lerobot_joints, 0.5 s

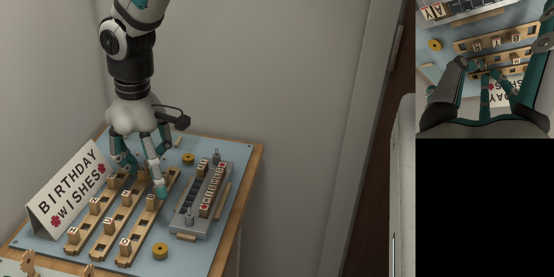R joints 20 49 98 0 33 -45, 572 -187 58, 0 0 -100, 91 42 0, 20, tips 0 -18 146, 113 -37 129, 11 15 146, -11 15 146, -112 -37 130. Torso joints 769. Base. Camera 234 445 597, 25 -78 -57, -95 -31 0
{"j1.pos": 20.2, "j2.pos": 49.1, "j3.pos": 98.1, "j4.pos": 0.2, "j5.pos": 32.8, "j6.pos": -45.3, "grip.pos": 13, "thumb_x.pos": 0.0, "thumb_y.pos": -18.2, "thumb_z.pos": 146.2, "index_x.pos": 112.7, "index_y.pos": -36.7, "index_z.pos": 129.0, "middle_x.pos": 10.7, "middle_y.pos": 14.5, "middle_z.pos": 146.4, "ring_x.pos": -10.6, "ring_y.pos": 15.1, "ring_z.pos": 146.5, "little_x.pos": -112.2, "little_y.pos": -36.6, "little_z.pos": 129.6, "t1.pos": 768.7, "forward.pos": 0.0, "left.pos": 0.0, "turn_left.pos": 0.0}

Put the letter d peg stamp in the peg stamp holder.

{"j1.pos": 20.3, "j2.pos": 51.4, "j3.pos": 97.2, "j4.pos": 0.2, "j5.pos": 31.3, "j6.pos": -45.3, "grip.pos": 13, "thumb_x.pos": 0.0, "thumb_y.pos": -17.6, "thumb_z.pos": 146.2, "index_x.pos": 113.3, "index_y.pos": -37.0, "index_z.pos": 129.4, "middle_x.pos": 10.3, "middle_y.pos": 14.8, "middle_z.pos": 146.3, "ring_x.pos": -10.6, "ring_y.pos": 15.2, "ring_z.pos": 146.5, "little_x.pos": -112.0, "little_y.pos": -36.0, "little_z.pos": 129.6, "t1.pos": 768.7, "forward.pos": 0.0, "left.pos": 0.1, "turn_left.pos": 0.0}
